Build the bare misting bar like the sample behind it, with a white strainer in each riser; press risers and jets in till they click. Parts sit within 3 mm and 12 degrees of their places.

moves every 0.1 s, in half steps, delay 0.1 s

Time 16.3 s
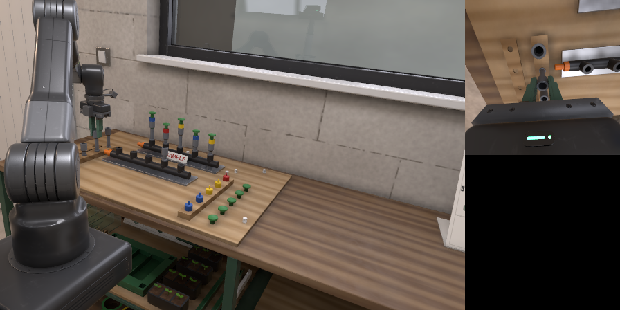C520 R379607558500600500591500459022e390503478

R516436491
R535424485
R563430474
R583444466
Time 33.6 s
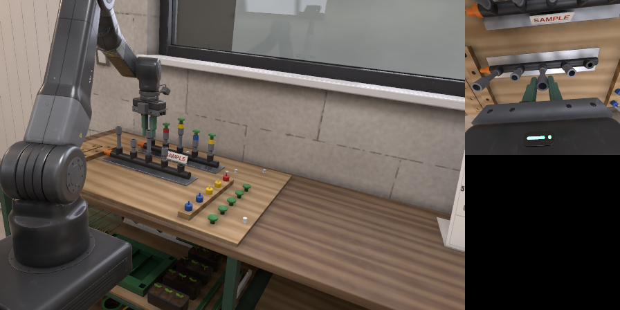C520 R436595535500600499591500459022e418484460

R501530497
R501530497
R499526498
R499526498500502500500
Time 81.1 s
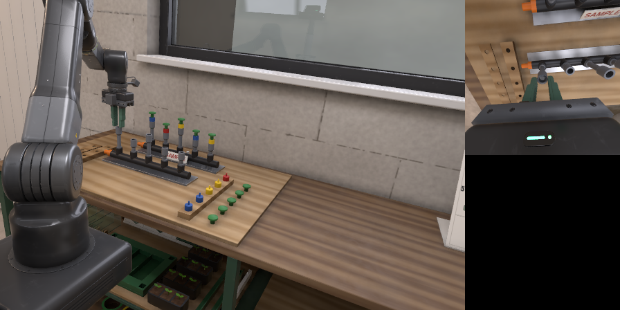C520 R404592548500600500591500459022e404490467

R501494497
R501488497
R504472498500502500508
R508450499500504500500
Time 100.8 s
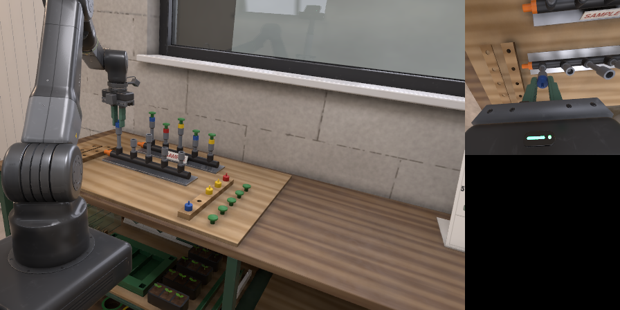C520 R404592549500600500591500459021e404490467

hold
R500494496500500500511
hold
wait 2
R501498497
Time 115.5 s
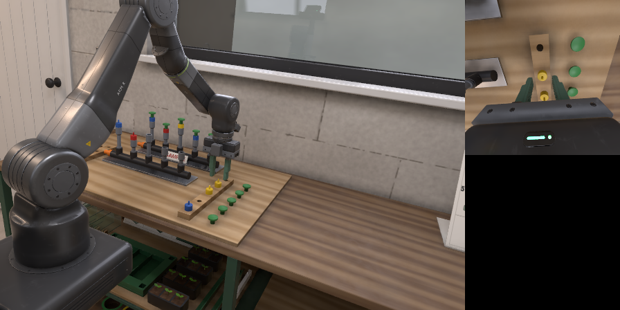C520 R502615502500600500591500459039e453490458

R499532498
R499524498
R499514498
hold
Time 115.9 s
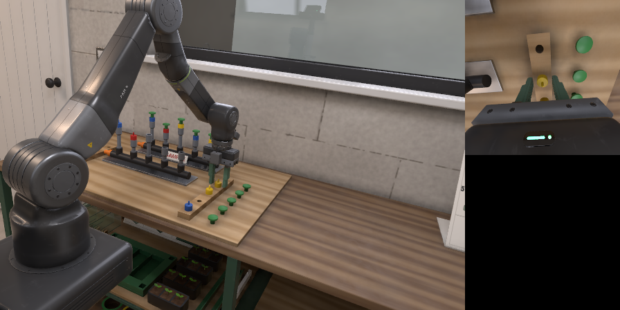C520 R502621502500600500591500459039e456493461

hold
R497498499500500500461
hold
hold
hold
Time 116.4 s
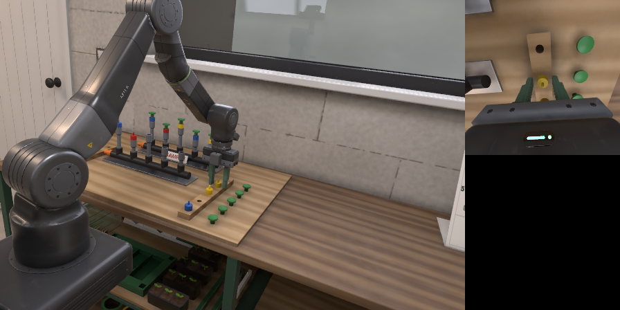C520 R502622502500600500591500459033e456494461

hold
hold
R499496498
R499484498
R498468501
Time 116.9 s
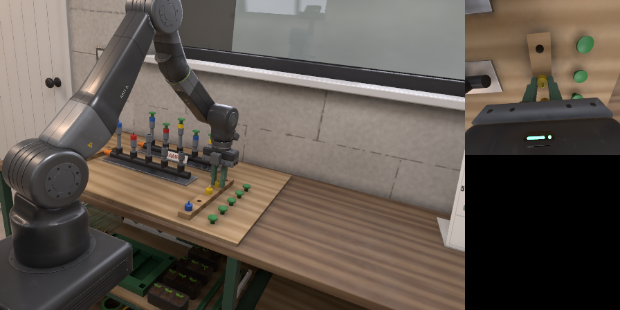C520 R502621502500600500591500459021e456494461

R493442503
R483422507
R467412514
R448414521
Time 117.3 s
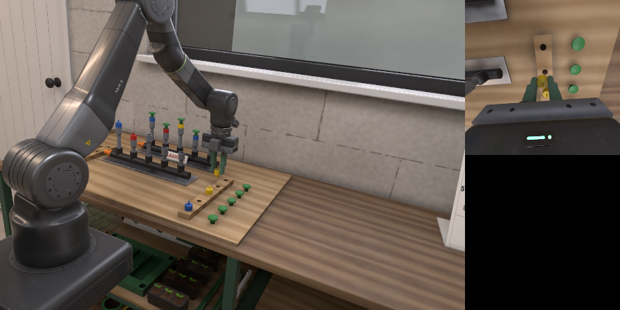C520 R500608503500600500591500459021e451488456

R432422530
R424432536
R417442541
R413450540
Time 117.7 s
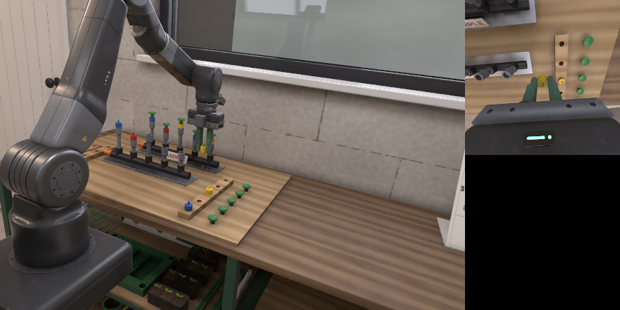C520 R485592510500600500591500459021e440482450

R409460542
R405466544
R404472546
R404478544
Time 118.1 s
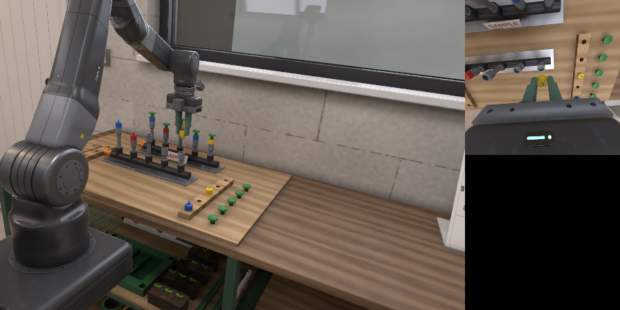C520 R466584520500600500591499459021e431479449

R404486544
R405490544
R417498539
R431502533
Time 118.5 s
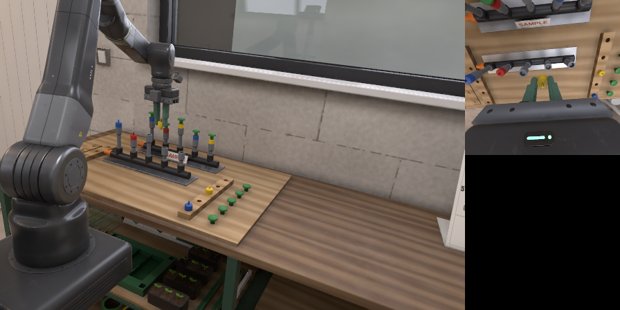C520 R445582530500600500591499459021e422479451

R451504523
R470504512
R486502504
hold
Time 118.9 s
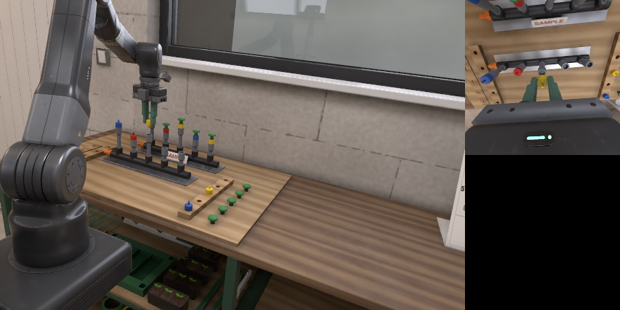C520 R436583534500600500591500459021e418481454

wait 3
R501498497
hold
R503498497
hold
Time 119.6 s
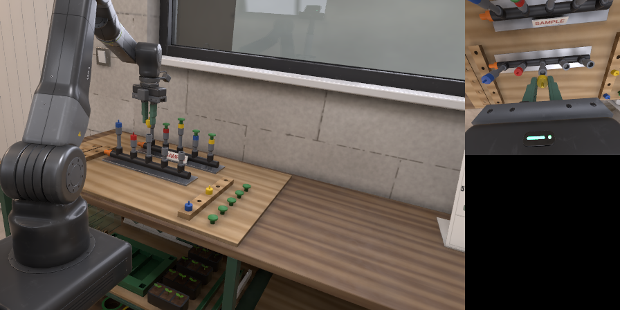C520 R436583534500600500591500459021e418481454

hold
hold
R498516496
R498532496
R499532498
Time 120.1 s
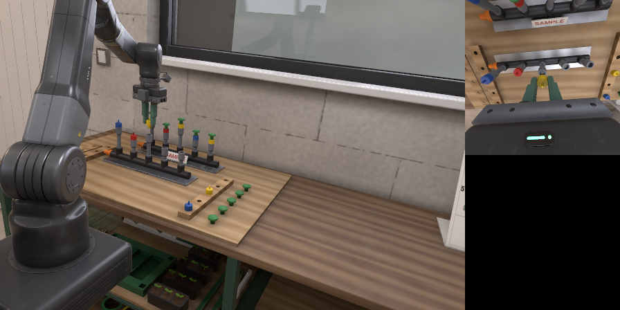C520 R436584534500600500591500459021e418481455

R501522497
R500518496
R500520496
R499526498
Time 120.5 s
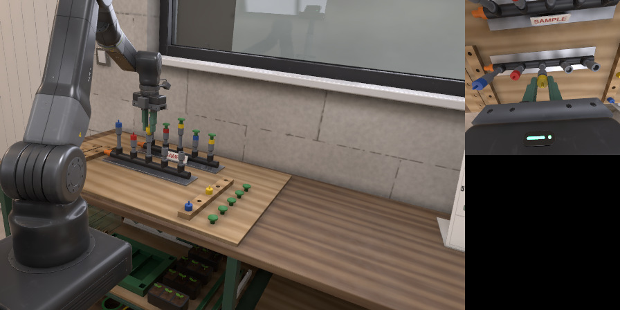C520 R436590534500600500591500459021e418483457

R500528500
R501526497
hold
hold
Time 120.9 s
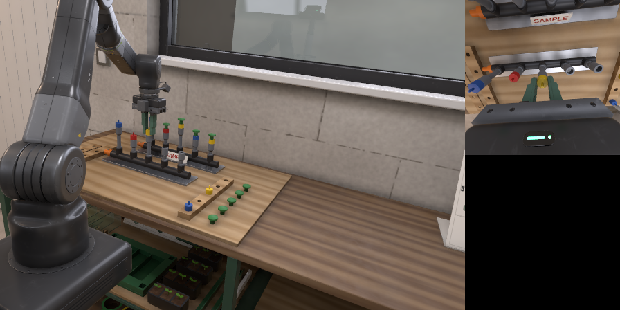C520 R436592534500600501591500459021e418483459

R499510498
R499496498
R501494497
hold
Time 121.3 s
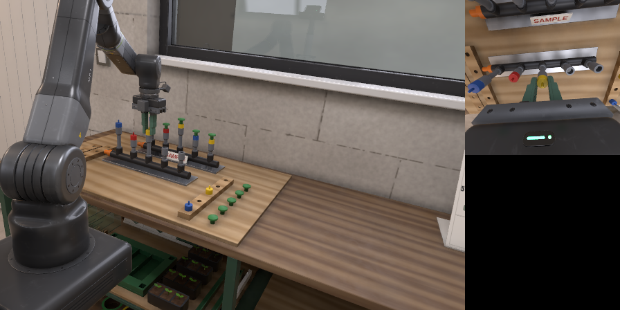C520 R436592534500600500591500459021e418483458

hold
R501494497500500500511
hold
hold
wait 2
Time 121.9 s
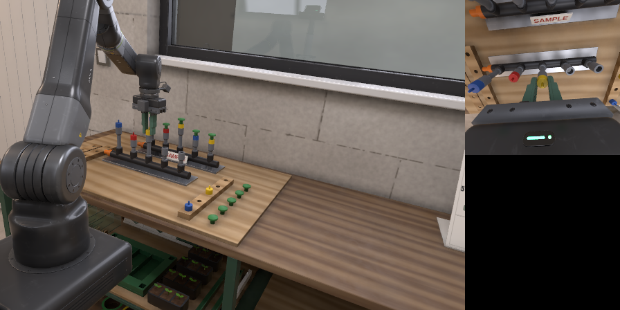C520 R436592534500600500591500459022e418483458

hold
R499484498
R499458498
R505448487500500500507
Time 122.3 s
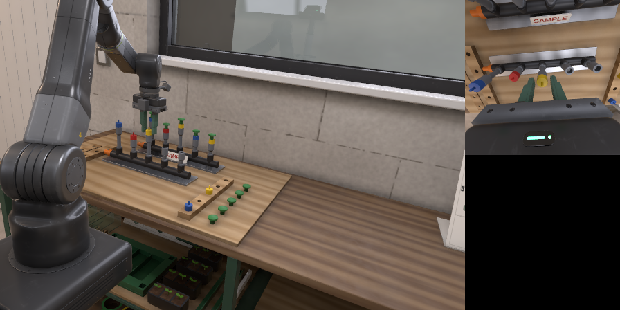C520 R436590534500600500591500459032e418483457

R516462472
R531482450
R544500430
R551512414
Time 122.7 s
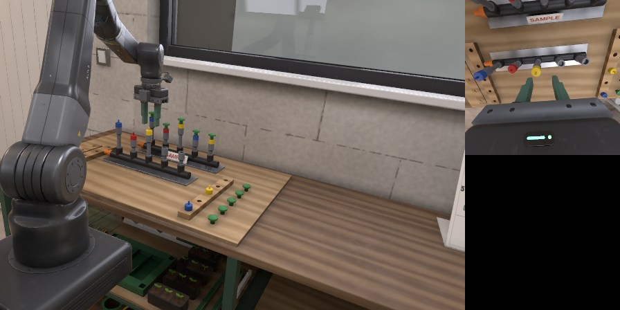C520 R439582529500600500591500459039e419479450

R554518411
R554524411
R554528411
R554530411
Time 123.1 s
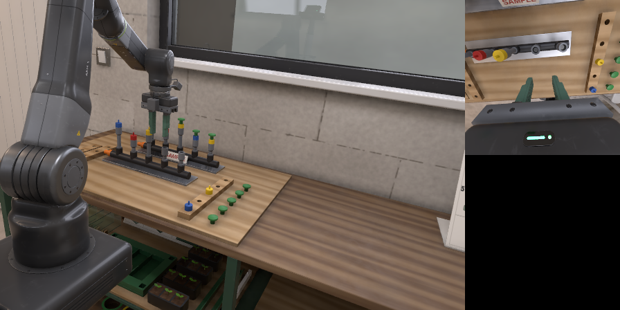C520 R451586511500600500591500459039e423475440

R553532413
R553534413
R552536416
R552538416
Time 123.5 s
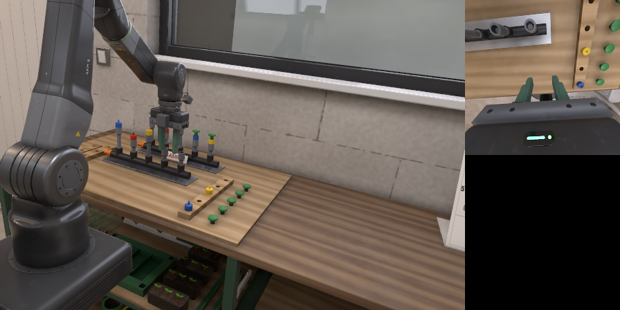C520 R462593492500600500591500459039e427473434

R550540417
R550544417
R549548419
R544546428
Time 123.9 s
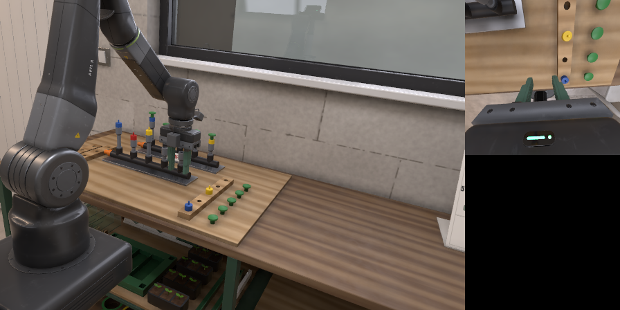C520 R473602475500600500591501459039e433473432

R537542439
R527534454
R516522472
R508512484
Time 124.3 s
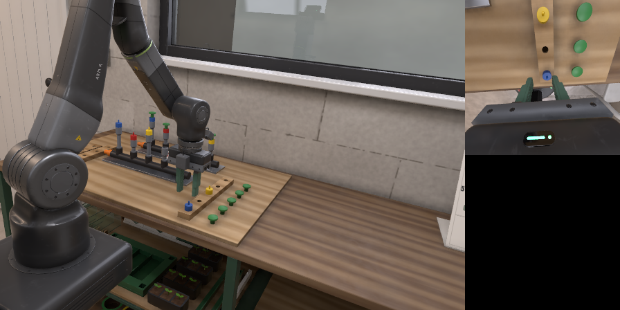C520 R482612462500600500591500459039e441475434

hold
hold
hold
hold
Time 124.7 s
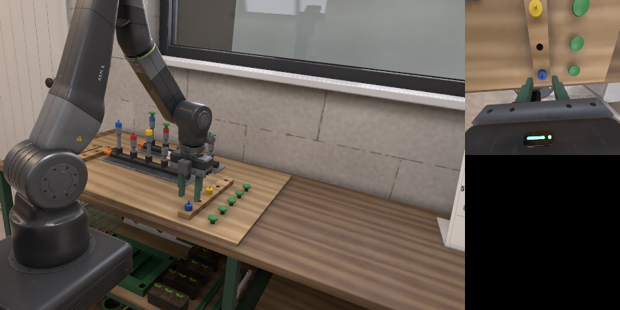C520 R483613460500600500591500459039e442475434

hold
R498500501
R496500502
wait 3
R500512500
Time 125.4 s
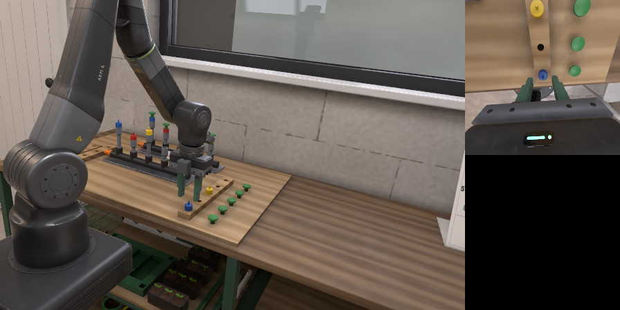C520 R483613460500600500591500459039e442475434

R500526500
R499534498
R499532498
R499524498
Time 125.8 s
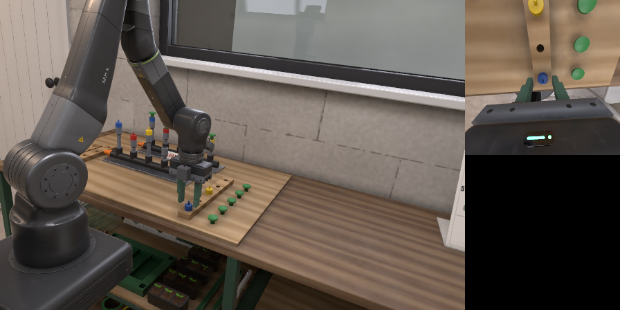C520 R483619460500600500591500459039e445478438

R500514500
hold
hold
R497500499500500500461
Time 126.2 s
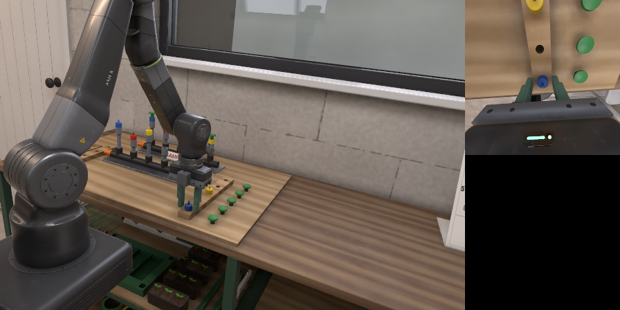C520 R483622460500600500591500459039e448480441

hold
hold
R500498500
hold
hold
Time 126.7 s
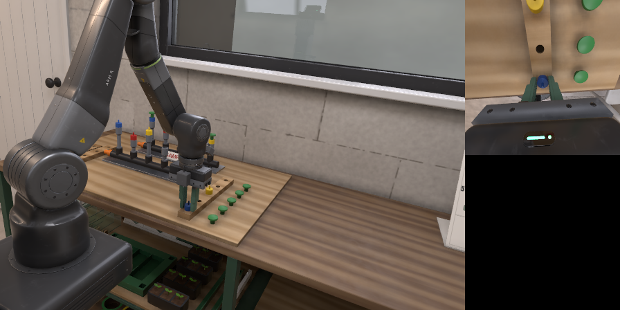C520 R483622460500600500591500459022e448480441

R497496499
R499484498
R498468501
R494446507
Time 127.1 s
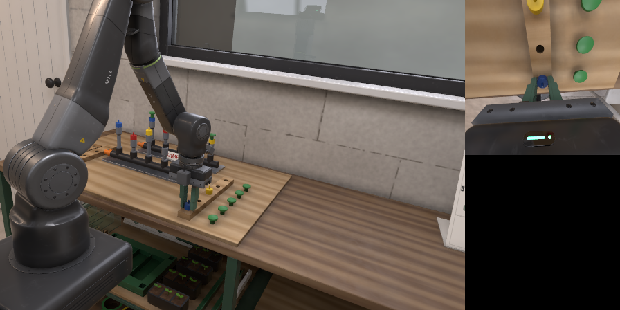C520 R483620460500600500591500459021e447479440

R490430517
R481424538
R473426559
R465438573
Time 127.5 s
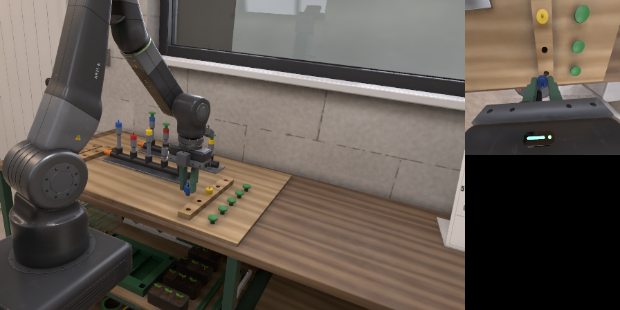C520 R481607464500600500591500459021e438474431

R462448581
R460460586
R459466589
R458474591
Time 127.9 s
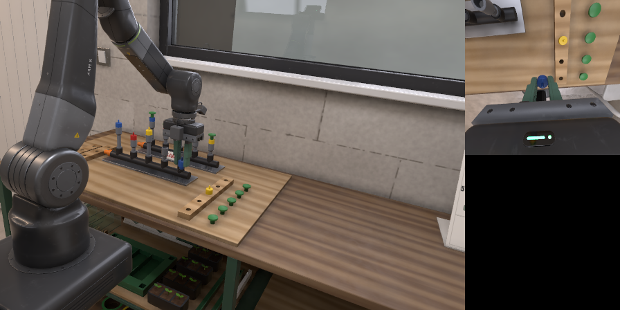C520 R473595481500600499591500459021e431472431

R458478593
R457484594
R456488592
R458492591
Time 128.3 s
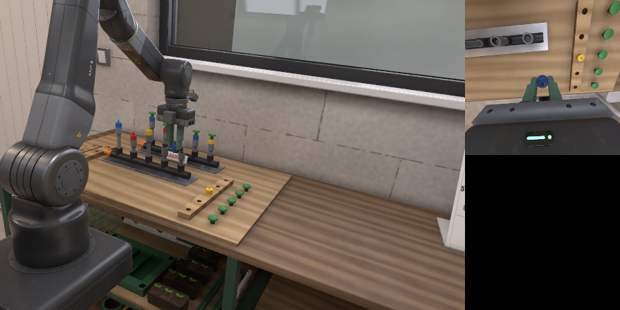C520 R464591501500600499591500459021e428474439

R460496590
R464502580
R469506565
R479506543
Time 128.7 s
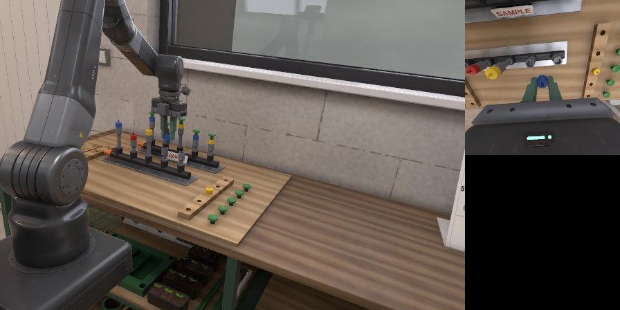C520 R455590520500600499591500459021e426479450

R487504525
R495502509
hold
hold
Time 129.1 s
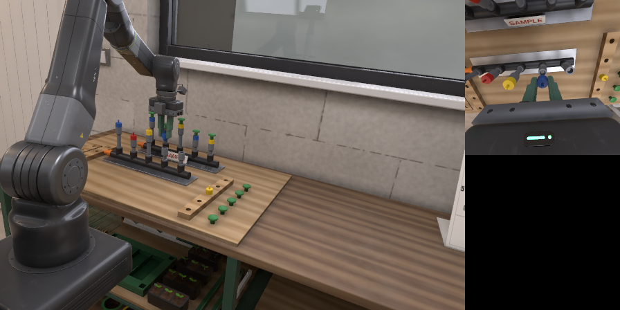C520 R452591527500600500591500459021e425481455

hold
hold
R501498497
hold
R501498497
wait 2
R500516496
R498532496
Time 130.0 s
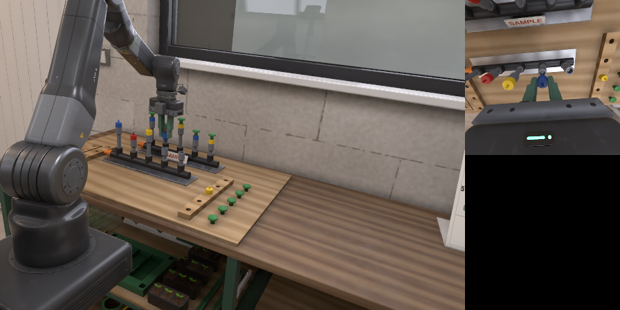C520 R452591527500600500591500459021e425481455

R499532498
R499524498
R501518497502500499500
R501520497
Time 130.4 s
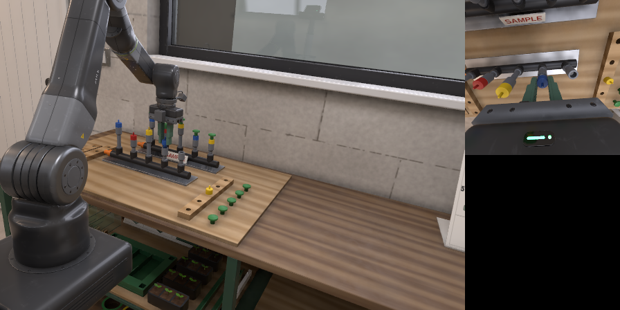C520 R452598527500600500591500459021e425483458

R499526498
R499530498
R501526497
hold
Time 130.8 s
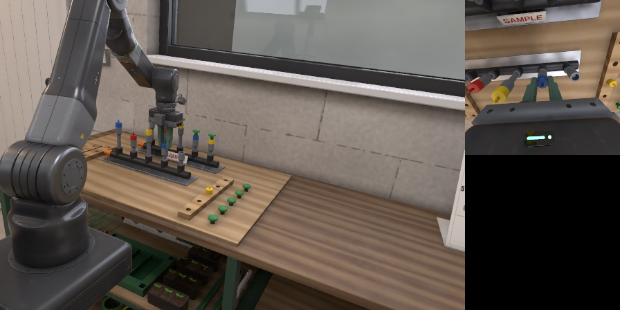C520 R452601527500600501591500459021e426484460

hold
R500510496
R500496496
R500494496
hold
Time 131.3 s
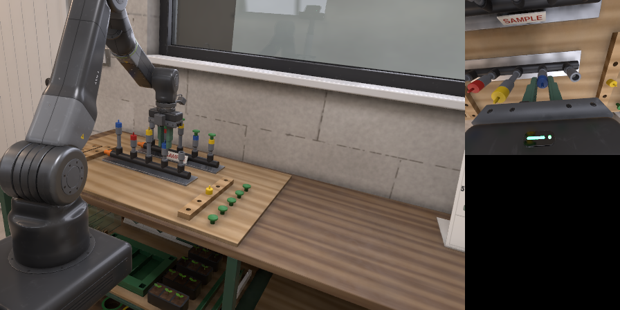C520 R452601527500600501591500459021e425484459

hold
R500494496498500501511
hold
hold
hold
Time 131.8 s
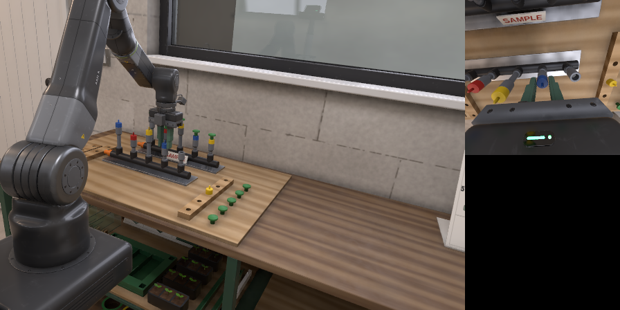C520 R452600527500600500591500459032e425484459

R500498500
hold
R499484498
R499456498
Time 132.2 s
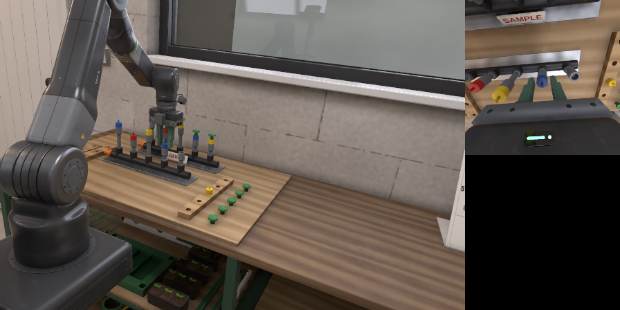C520 R452600527500600500591500459032e426484459

R509444490502500499507
R524456475
R546480455
R566500440
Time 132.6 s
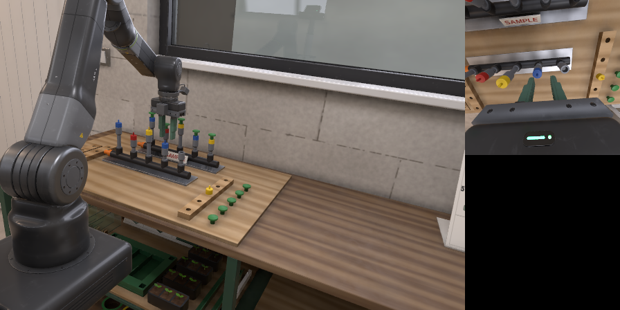C520 R456590524500600501591500459032e426481453

R577514429
R580524426
R578532427
R577538429
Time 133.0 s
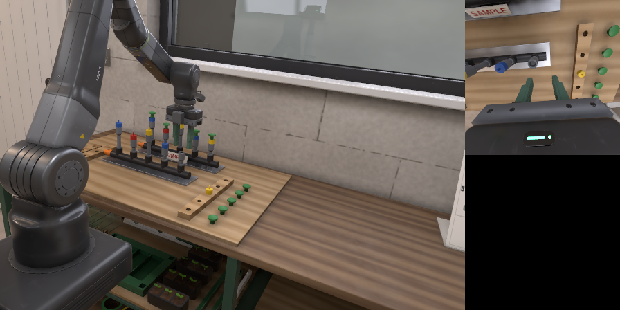C520 R472594509500600501591500459039e432479448

R575542430
R574548433
R565552438
R552552448
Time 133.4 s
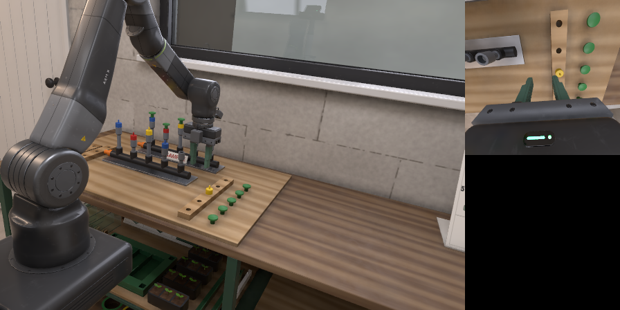C520 R488604495500600501591501459039e441480447

R537544463
R523530477
R510516487
R503506492
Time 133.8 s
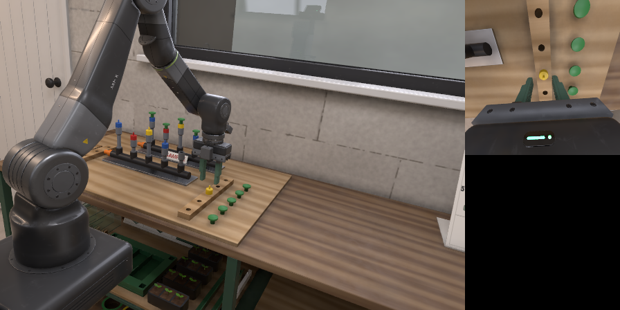C520 R496613488500600500591500459039e449484449

R499500498
hold
hold
hold
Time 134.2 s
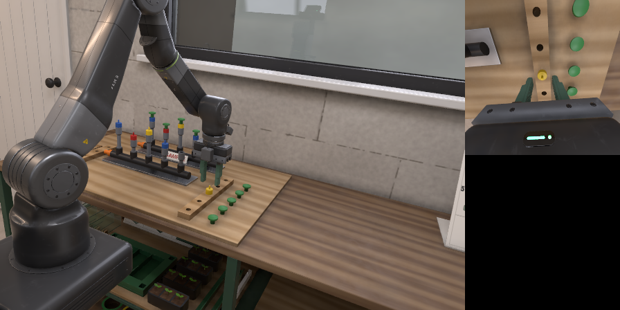C520 R496613488500600500591500459039e450484449

hold
R497498499
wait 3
R497512499
R499526498
R499534498
R499532498
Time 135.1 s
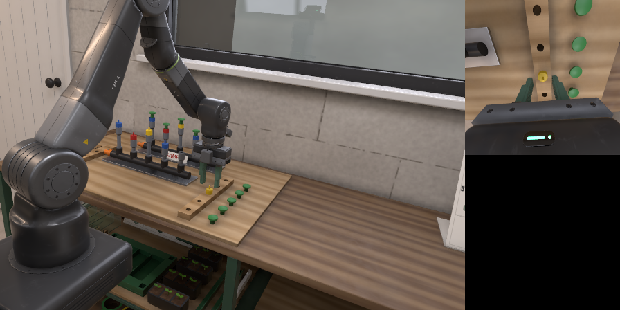C520 R496616488500600500591500459039e451485451

R497524499
R499514498
hold
hold
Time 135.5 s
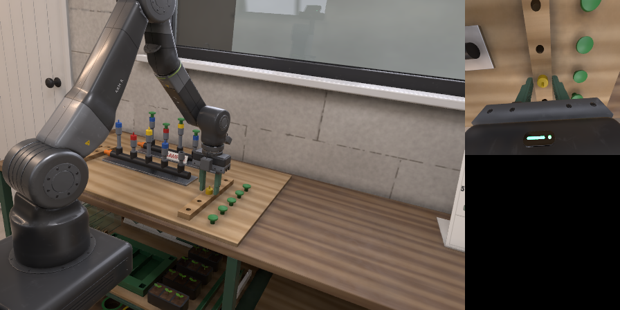C520 R496621488500600500591500459039e453488454

R498498501500500500461
hold
hold
hold
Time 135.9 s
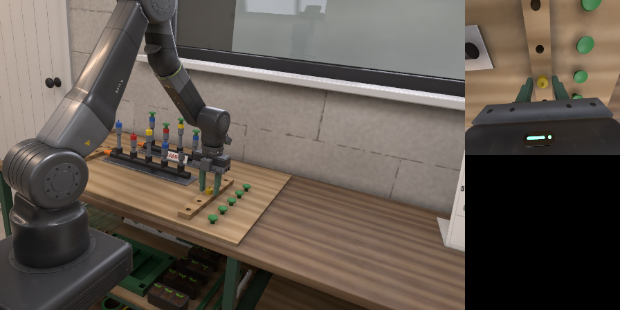C520 R496622488500600500591500459039e453488454

hold
hold
R499496498
R499484498
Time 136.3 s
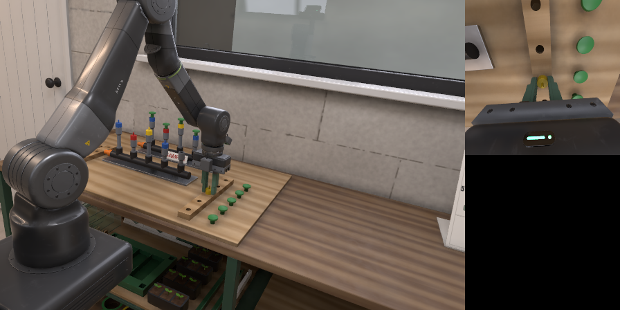C520 R496622488500600500591500459021e453488454

R497468499
R493444505
R486422514
R473414529
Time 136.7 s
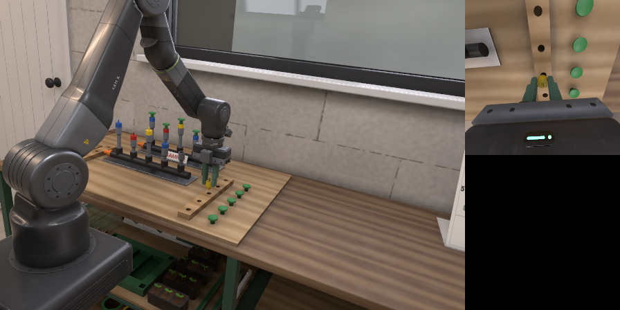C520 R495613489500600500591500459021e450485451

R457416544
R445428560
R438442569
R436456574
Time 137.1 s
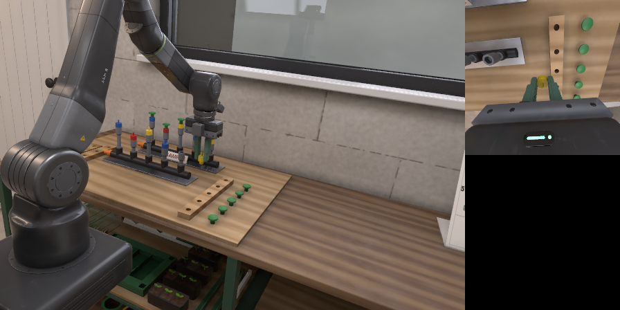C520 R486596499500600500591500459021e440479445

R434468575
R438482569
R447492559
R463500541
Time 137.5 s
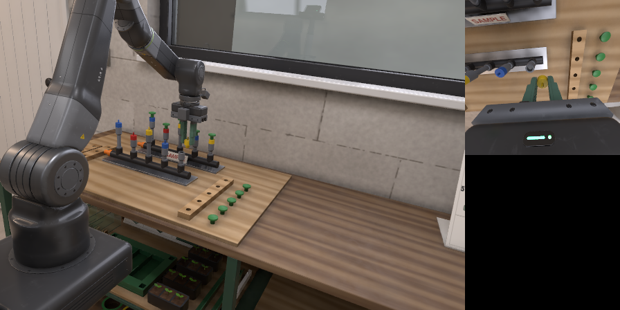C520 R472591515500600500591500459021e433479449

R477502523
R489502509
hold
hold
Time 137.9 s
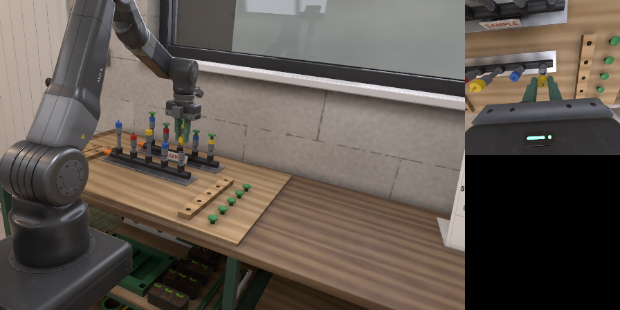C520 R468591520500600500591500459021e431481452

R501498497
hold
hold
R501498497
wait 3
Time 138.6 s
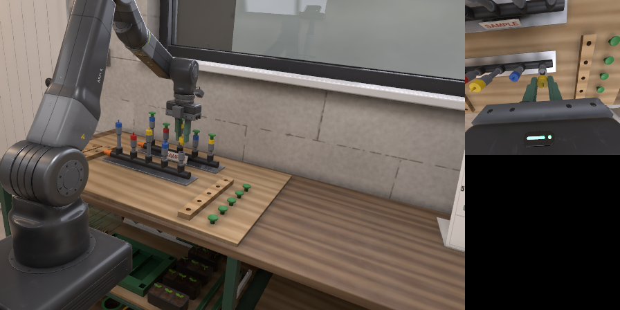C520 R468591520500600500591500459021e431481452

R499516498
R499532498
R499534498
R499524498
R500518496
